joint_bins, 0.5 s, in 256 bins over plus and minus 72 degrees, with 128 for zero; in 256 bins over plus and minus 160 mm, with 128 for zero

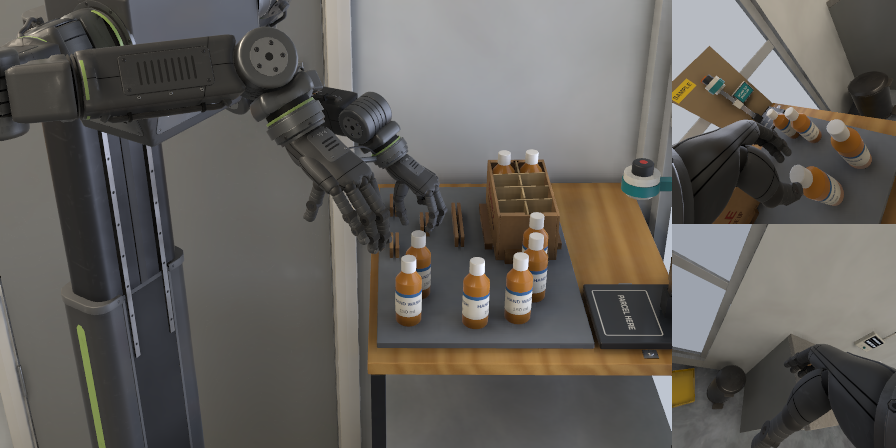R joints 118 58 -110 117 -107 68 -117, 524 -216 469, 0 0 -100, 100 0 0, 81, tips 13 -10 103, 18 89 104, 3 90 105, -11 90 102, -24 88 86. L joints -39 20 10 134 11 -59 18, 310 300 161, 3 1 -100, -99 -14 -3, 34, tips 12 -16 104, 20 -62 105, 5 -62 105, -9 -34 55, -18 -33 50. Torso joints 913. Base. Camera 1107 -1042 1044, -51 70 -49, 82 57 -3

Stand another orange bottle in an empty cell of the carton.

128 128 128 128 128 128 128 255 128 128 128 128 128 128 128 128 128 128 128 128 128 128 128 128 128 128 125 128 130 128 106 128 128 128 128 128 128 128 128 128 128 128 128 128 128 128 128 128 128 128
